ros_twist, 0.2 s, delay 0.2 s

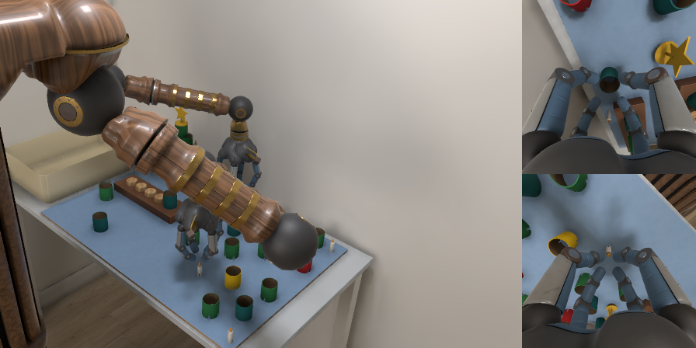R 428 -181 91, 0 0 -100, 21 98 0, 27, tips 0 -24 179, 23 0 179, 0 23 179, -24 0 179. L 783 -4 88, 0 0 -100, -87 -49 0, 56, tips 0 37 179, 38 0 179, 0 -38 179, -37 0 179. Base. Camera -380 -985 1021, 69 52 -50, 63 -77 7

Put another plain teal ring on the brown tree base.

right_twist: {linear: {x: 0.000, y: 0.000, z: 0.000}, angular: {x: 0.00, y: 0.00, z: 0.00}}
right_gripper: {position: 0.027}
right_thumb: {thumb_x: 0.000, thumb_y: 0.000, thumb_z: 0.000}
right_index: {index_x: 0.000, index_y: 0.000, index_z: 0.000}
right_middle: {middle_x: 0.000, middle_y: 0.000, middle_z: 0.000}
right_ring: {ring_x: 0.000, ring_y: 0.000, ring_z: 0.000}
left_twist: {linear: {x: -0.001, y: -0.001, z: -0.058}, angular: {x: 0.00, y: 0.00, z: 0.00}}
left_gripper: {position: 0.049}
left_thumb: {thumb_x: 0.000, thumb_y: -0.021, thumb_z: -0.002}
left_index: {index_x: -0.023, index_y: 0.000, index_z: -0.003}
left_middle: {middle_x: 0.000, middle_y: 0.023, middle_z: -0.003}
left_ring: {ring_x: 0.022, ring_y: 0.000, ring_z: -0.001}
cmd_vel: {linear: {x: 0.000, y: 0.000}, angular: {z: 0.00}}
